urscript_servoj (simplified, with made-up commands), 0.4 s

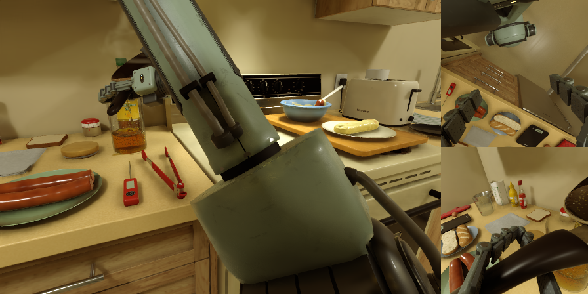R joints 143 7 116 99 -67 -84 87, 599 -532 176, 96 19 -22, 8 -91 -40, 30. L joints 165 11 -111 69 -19 115 -120, 329 7 360, 0 0 -100, 0 100 0, 116. Torso joints 266. Camera 104 -87 253, 36 -87 -33, -93 -38 0
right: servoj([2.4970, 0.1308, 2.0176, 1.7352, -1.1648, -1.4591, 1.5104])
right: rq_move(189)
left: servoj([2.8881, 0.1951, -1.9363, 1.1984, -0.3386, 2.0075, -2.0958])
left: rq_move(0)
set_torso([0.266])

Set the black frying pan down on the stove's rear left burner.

right: servoj([2.5074, 0.1298, 2.0197, 1.7386, -1.1534, -1.4642, 1.5085])
right: rq_move(201)
left: servoj([2.8905, 0.1991, -1.9359, 1.2034, -0.3380, 2.0062, -2.0947])
